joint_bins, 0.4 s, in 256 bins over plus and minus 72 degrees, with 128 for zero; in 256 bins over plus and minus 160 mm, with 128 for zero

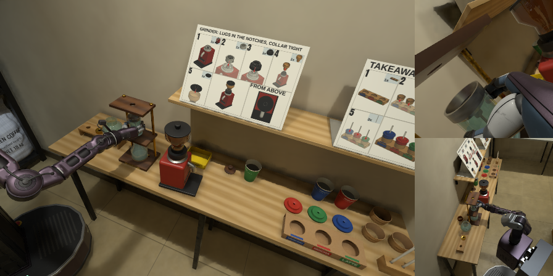R joints 25 48 -33 93 0 -13 138, 620 -223 239, 63 77 -14, 77 -63 0, 52, tips 13 7 104, 20 71 105, 6 71 105, -8 36 47, -18 35 43. Torso joints 740. Base. Camera 321 -1040 867, 53 56 -64, 77 -62 10

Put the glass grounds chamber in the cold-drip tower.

128 126 128 125 127 131 127 117 128 128 128 128 128 128 128 128 128 128 128 128 128 128 128 128 128 128 128
